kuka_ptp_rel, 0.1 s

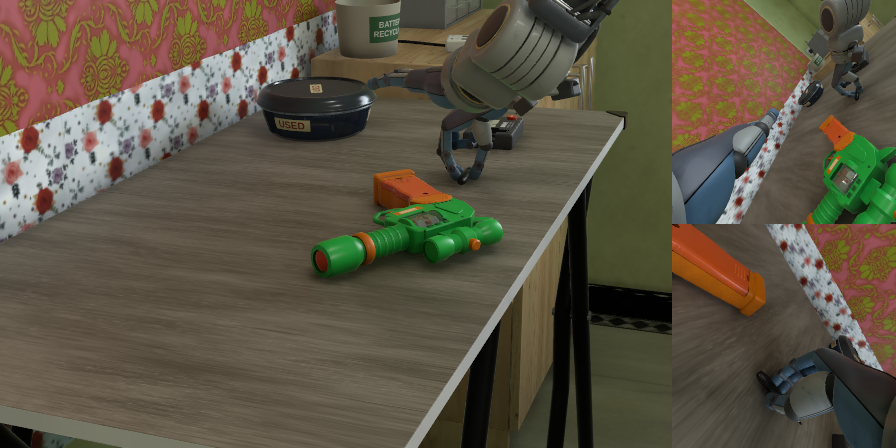R joints 22 51 8 97 35 -8 -47, 789 -297 13, -1 -9 -100, 99 -16 0, 9, tips 13 29 104, 20 50 105, 5 50 105, -9 34 55. L joints 8 44 8 99 99 42 -139, 804 14 138, 28 -32 -91, -58 69 -43, 24, tips 47 -87 62, 22 -120 83, 3 -128 85, -15 -122 82. Torso joints 468. Camera 664 1171 446, 19 -93 -33, -98 -20 -2

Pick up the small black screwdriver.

R: GRIP(0.0)
R: SET_thumb({thumb_x 0.0, thumb_y 1.1, thumb_z -0.7})
R: SET_middle({middle_x 0.0, middle_y -1.3, middle_z -1.6})
L: GRIP(24.2)
